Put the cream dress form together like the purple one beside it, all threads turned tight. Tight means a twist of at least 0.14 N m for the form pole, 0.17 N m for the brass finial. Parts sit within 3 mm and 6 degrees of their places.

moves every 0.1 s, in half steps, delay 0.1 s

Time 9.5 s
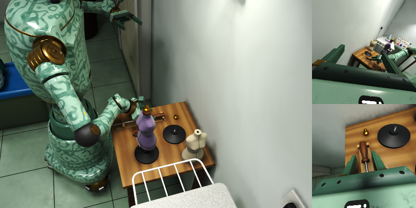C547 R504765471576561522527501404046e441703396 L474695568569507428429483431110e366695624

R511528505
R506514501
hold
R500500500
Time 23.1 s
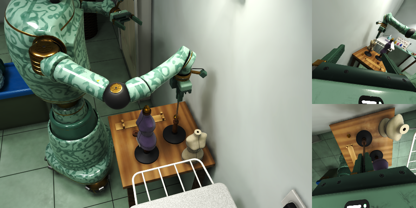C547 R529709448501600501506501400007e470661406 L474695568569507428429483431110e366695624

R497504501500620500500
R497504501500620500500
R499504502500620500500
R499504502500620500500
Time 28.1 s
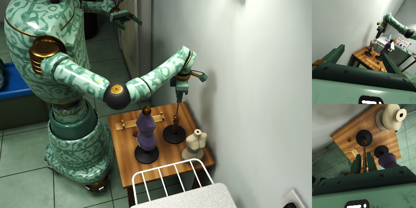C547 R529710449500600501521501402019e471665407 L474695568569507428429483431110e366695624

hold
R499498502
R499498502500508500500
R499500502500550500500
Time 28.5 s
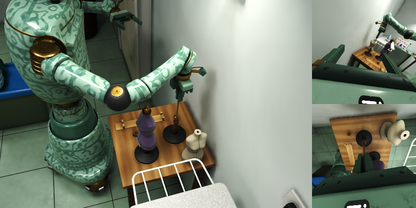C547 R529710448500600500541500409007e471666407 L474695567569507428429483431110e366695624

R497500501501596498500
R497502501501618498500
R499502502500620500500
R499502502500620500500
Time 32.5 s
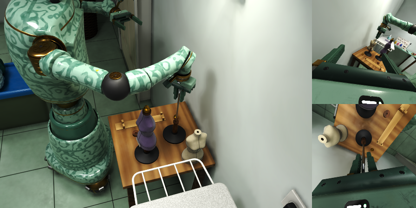C547 R529710449500600501406500534018e470653406 L474695568569507428429483431110e366695624

R500498500500380500500
R499498502500380500500
R499500502500380500500
R500500500500378500500
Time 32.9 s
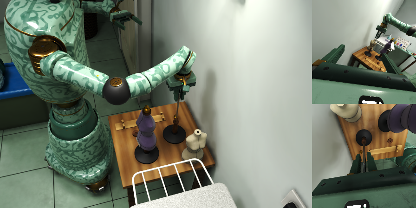C547 R529710449500600501415500448018e471658406 L474695568569507428429483431110e366695624

R500500500501378498500e500518500
R499500502501380498500
R498498499500378500500
R500498500500380500500
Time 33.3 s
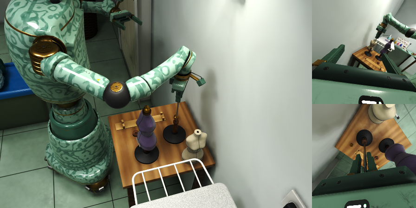C547 R529710449500600501477501403018e470662406 L474695568569507428429483431110e366695624

R499500502500388500482
R499500502500430500500
R499500502500474500500
hold
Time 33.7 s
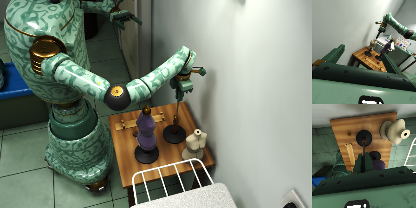C547 R529710449500600501541501409008e471666407 L474695567569507428429483431110e366695624

R499500502500510500500
R499500502501552498500
R497502501501596498500
R499502502500618500500
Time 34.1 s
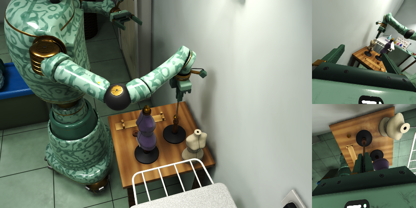C547 R529710448500600501507501400008e470664407 L474695567569507428429483431110e366695624

R499504502500620500500
R498504503500620500500
R499504502500624500500
R499504502500624500500
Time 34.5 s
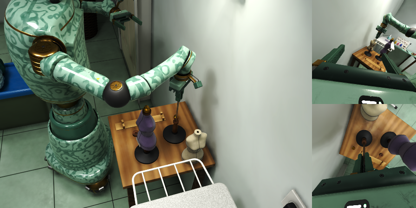C547 R529710449500600500427500432008e471659406 L474695567569507428429483431110e366695624

R499504502502624501500
R499504502500624500500
R499504502500622500500
R499504502500622500500e498472499
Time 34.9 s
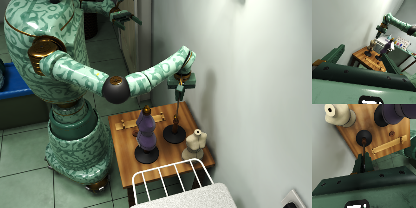C547 R529710449500600500401500515008e471654406 L474695568569507428429483431110e366695624

R499504502501622498500
R499504502500622500500
R499504502500624500500
R499504502500622500500
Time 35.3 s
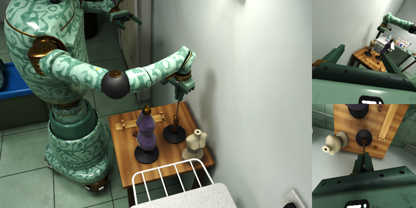C547 R529710449500600500450500587008e470649406 L474695568569507428429483431110e366695624

R499504502500622500500
R500504500500622500500e500474507
R500504500500624500500
R500504500500624500500
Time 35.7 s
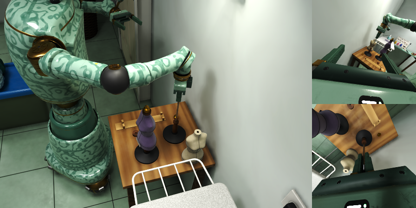C547 R529710449501600501537499593008e470643407 L474695568569507428429483431110e366695624

R500504500500624500500
R500502500500622500500e502468515
R500500500500614500511
R500500500500572500500
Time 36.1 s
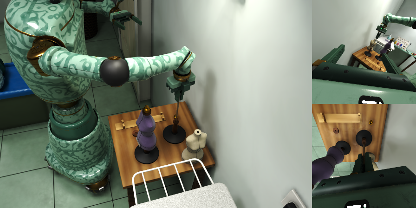C547 R529710449500600501595499531009e470637410 L474695568569507428429483431110e366695624

R500500500500528500500
hold
R498498499
hold
hold
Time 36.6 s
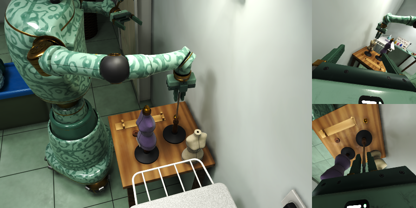C547 R529710449500600501598500518019e470636410 L474695568569507428429483431110e366695624

R500500500500450500500
R500500500500400500500
R500500500500380500500
R498500499500378500500
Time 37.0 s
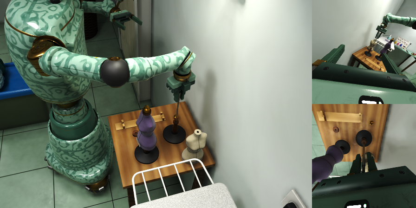C547 R529710449500600501572499569019e470641408 L474695568569507428429483431110e366695624

R497500501500378500500
R500500500500380500500e500518496
R500498500500378500500
R499498502500380500500
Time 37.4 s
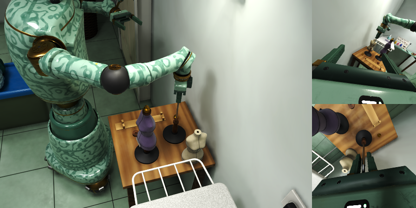C547 R529710449501600501490499599019e470646406 L474695568569507428429483431110e366695624

R497500501499380502500
R500500500500380500500
R500500500500378500500
R500500500500378500500
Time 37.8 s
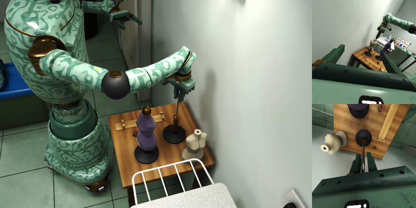C547 R529710449500600501416499554019e470652406 L474695568569507428429483431110e366695624

R500498500500380500500
R500500500500382500500
R497500501500380500500
R499500502500380500500
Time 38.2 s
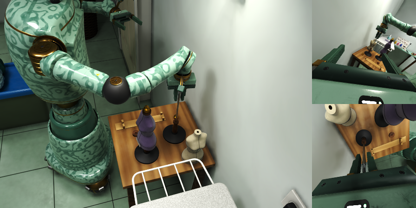C547 R529710449500600501405500467019e471657406 L474695568569507428429483431110e366695624

R500498500500380500500
R500500500500380500500e499518502
R500500500501380498500
R499498502501378498500
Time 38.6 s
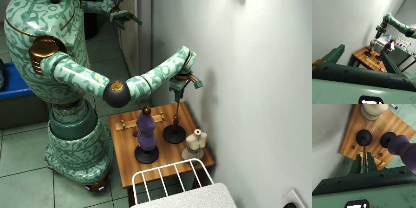C547 R529710449500600501466501406019e470662406 L474695568569507428429483431110e366695624

R499500502500380500500
R499500502500388500481
R500500500500428500500
hold
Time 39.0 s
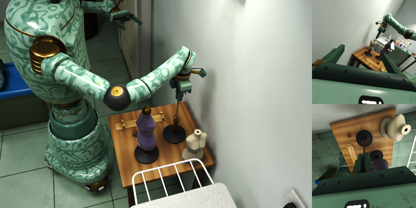C547 R529710449500600501540501408008e470666407 L474695567569507428429483431110e366695624

hold
R497498501500508500500
R497498501500550500500
R499500502500596500500
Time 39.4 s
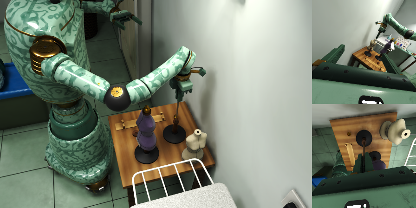C547 R529710449500600501527501404008e470666407 L474695568569507428429483431110e366695624

R499500502500618500500
R499502502500620500500
R499502502500620500500
R497502501500620500500
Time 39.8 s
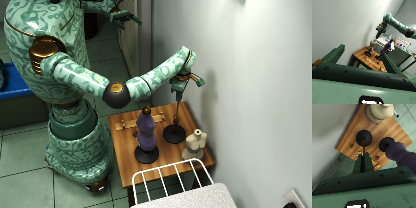C547 R529710449500600501443501418008e470661406 L474695567569507428429483431110e366695624

R497502501500620500500
R499502502500620500500
R499502502500622500500
R499502502500620500500e500472500
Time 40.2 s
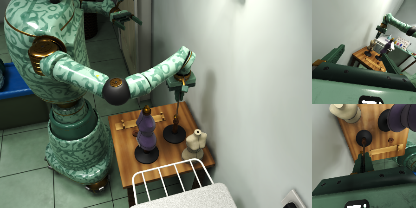C547 R529710449500600500400500495008e470656406 L474695568569507428429483431110e366695624

R499502502500618500500
R499502502500622500500
R499502502500622500500
R497502501500622500500
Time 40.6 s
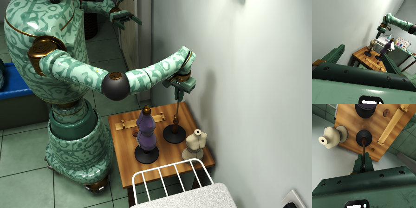C547 R529710449500600500425500566008e471652406 L474695568569507428429483431110e366695624

R498502499500622500500
R500502500500620500500
R499502502500620500500e500472507
R499502502500620500500
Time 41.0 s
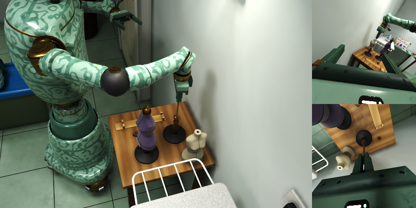C547 R529710449501600501517499599008e470645407 L474695568569507428429483431110e366695624

R499502502500620500500
R500502500500622500500
R498500499500622500500e502466515
R498498499500612500511
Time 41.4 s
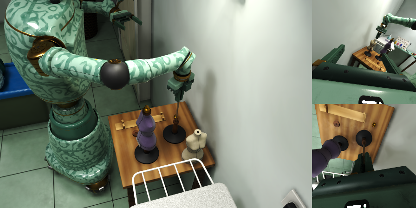C547 R529710449501600501587499548008e470639409 L474695568569507428429483431110e366695624

R498498499500570500500
R500498500500526500500
hold
hold
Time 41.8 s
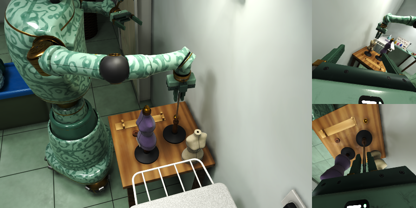C547 R529710449500600501598499518019e470636410 L474695568569507428429483431110e366695624

hold
R498498499500450500500
R500498500500402500500
R500500500500384500500
R500500500500382500500
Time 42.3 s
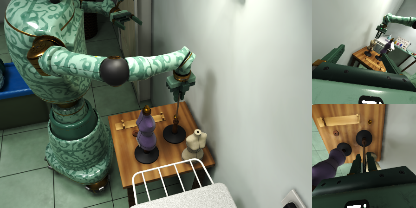C547 R529710449500600501580499560019e470641408 L474695568569507428429483431110e366695624

R499500502500382500500
R500500500500382500500
R500500500500384500500
R500500500500384500500
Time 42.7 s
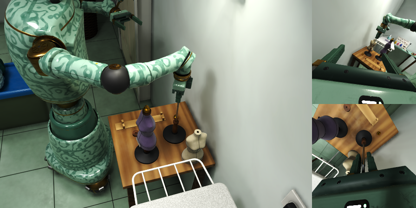C547 R529710449500600501505499600019e470647406 L474695568569507428429483431110e366695624

R500500500500382500500e501518498
R500500500500384500500
R499500502500384500500
R500498500500384500500
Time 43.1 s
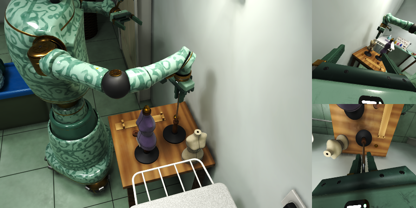C547 R529710449500600501427499568019e471652406 L474695568569507428429483431110e366695624

R498498499500382500500
R498500499500382500500
R500500500500382500500
R500500500498384499500
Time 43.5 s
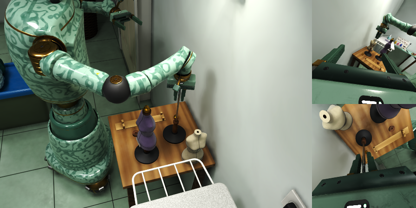C547 R529710449500600501401500487019e471657406 L474695568569507428429483431110e366695624

R500500500501384498500
R499500502500382500500
R498498499500382500500
R499498502500384500500
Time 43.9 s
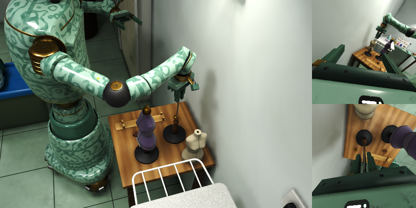C547 R529710449500600501446501416019e471662406 L474695568569507428429483431110e366695624

R499500502500384500500
R500500500500382500500e500516504
R500500500500382500500
R500498500500382500500
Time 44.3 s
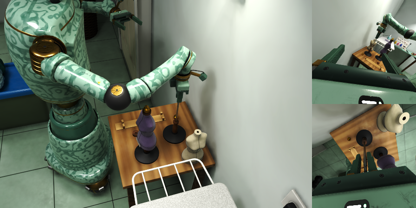C547 R529710449500600501530501405019e471666408 L474695568569507428429483431110e366695624

R498500499500384500500
R500498500500392500481
R499500502500432500500
R499500502500476500500
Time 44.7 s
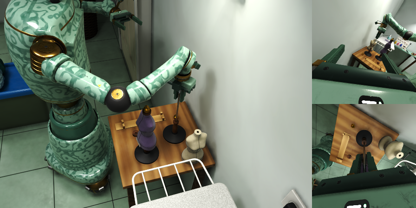C547 R529710449500600501586500450019e470670409 L474695568569507428429483431110e366695624

hold
hold
hold
hold
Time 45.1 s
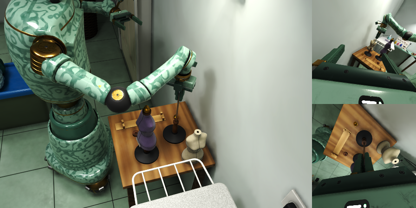C547 R529710449500600501591500459007e471671409 L474695568569507428429483431110e366695624

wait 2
R498500499500548500500
R498500499500596500500
R498502499500616500500
R497502501500618500500
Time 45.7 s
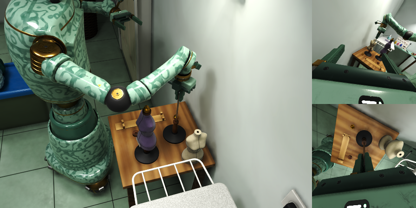C547 R529710449500600501565500424007e471667408 L474695568569507428429483431110e366695624

R497504501500620500500
R497504501500618500500
R497504501500616500500
R496504502502618501500
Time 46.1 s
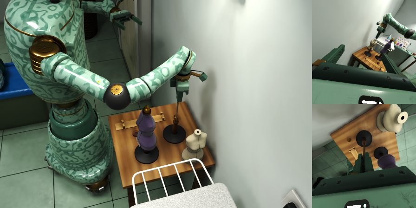C547 R530710449501600501494501400007e470664407 L474695568569507428429483431110e366695624

R496504502502618501500
R498504503502620501500
R498504503502618501500
R498504503502618501500
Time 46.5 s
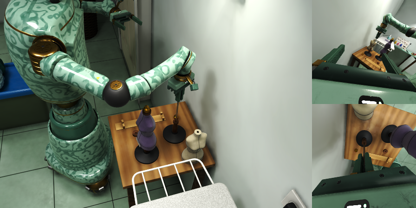C547 R529710448501600500420501441007e470659406 L474695567569507428429483431110e366695624

R498504503502616501500
R498506503502618501500
R498506503500618500500
R499506502500620500500e502472504
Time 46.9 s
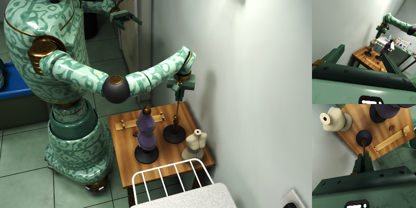C547 R529710449500600501406500534007e470653406 L474695567569507428429483431110e366695624

R501506503500618500500
R501506503500618500500
R499506502500618500500
R500506500500618500500
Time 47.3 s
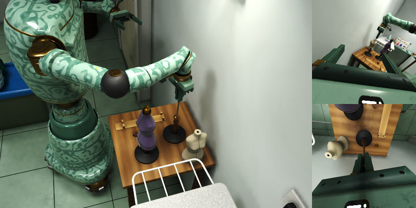C547 R529710449500600501456500590007e471649406 L474695568569507428429483431110e366695624

R502504501500616500500
R502504501500618500500
R500504500500620500500
R500504500500618500500e500468512
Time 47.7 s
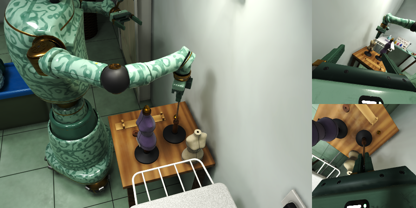C547 R529710449500600501550499587007e470643408 L474695568569507428429483431110e366695624

R501504498500618500500
R501504498500610500500
R499504497500570500500
hold
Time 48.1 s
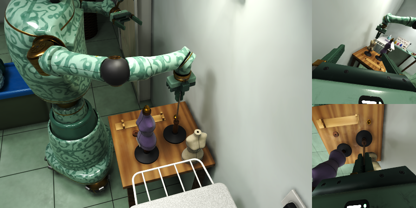C547 R529710449501600501597499524008e471637410 L474695568569507428429483431110e366695624

hold
hold
R497504501500500500525
hold
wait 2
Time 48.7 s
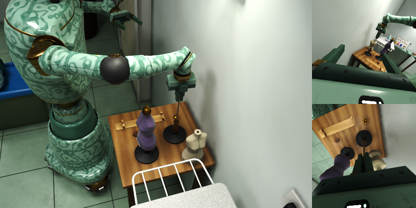C547 R530710449501600501598499519008e470637410 L474695568569507428429483431110e366695624

hold
hold
R498498499
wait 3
R499472502
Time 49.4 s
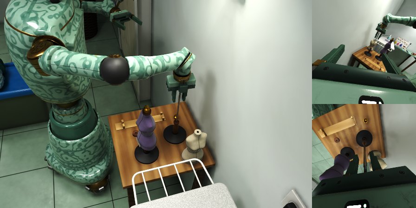C547 R529711449501600501598499519033e470637410 L474695568569507428429483431110e366695624

R500444500
R500424500
R500420500500500500529
R500428500
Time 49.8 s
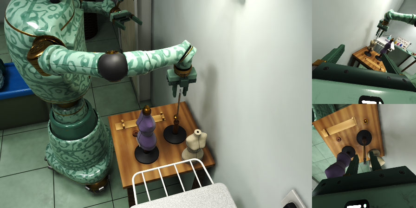C547 R529699449501600501598499519035e468631410 L474695568569507428429483431110e366695624

R499442497500494500500
R499458490500468496500
R500468484499440490500
R499480474497418486500
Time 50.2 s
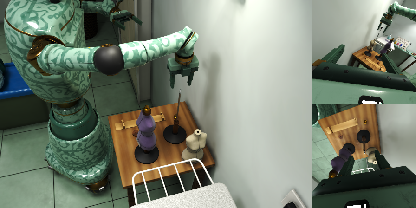C547 R529687448503600501594496535062e466628407 L474695568569507428429483431110e366695624

R501490468495406485500
R502498466492402483500
R505502465490402482500
R506506466487400483500
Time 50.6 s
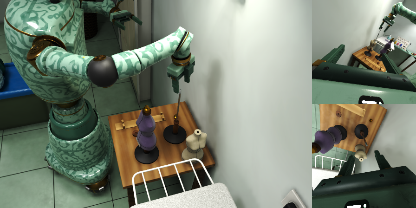C547 R530685441515599503549490587062e461635397 L474695568569507428429483431110e366695624

R506510466483400482500e478530463
R508512467479400480500
R507514469477400479500
R509516470476404481500
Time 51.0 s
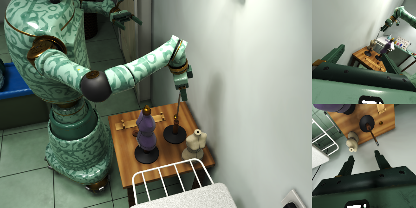C547 R532687434527596505476501597062e457642389 L474695568569507428429483431110e366695624

R510518469473404479500
R512520470469404479500
R509522473468404480500
R511522474466406479500
